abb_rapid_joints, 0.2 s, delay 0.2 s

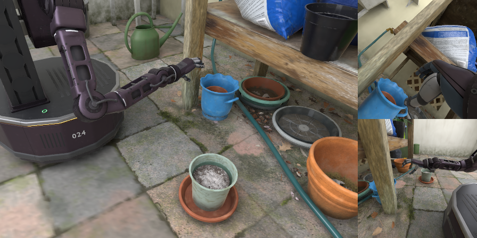R joints -15 39 4 114 22 -12 17, 488 -280 292, 74 11 -67, 66 10 74, 60, tips 13 3 105, 18 76 106, 3 76 105, -11 76 102, -23 76 91. Torso joints 58. Camera -112 -1025 789, 46 64 -62, 83 -56 4
MoveAbsJ [-14.7,39.0,4.2,114.4,21.8,-12.5,17.0], vmax, fine, tool0;
g_MoveTo 60.2;
Set_thumb [12.6,2.8,104.7];
Set_index [18.0,75.6,105.5];
Set_middle [3.1,75.7,105.3];
Set_ring [-10.5,76.1,101.9];
Set_little [-22.8,75.6,91.5];
Set_torso [57.9];

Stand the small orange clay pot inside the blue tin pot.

Stop;
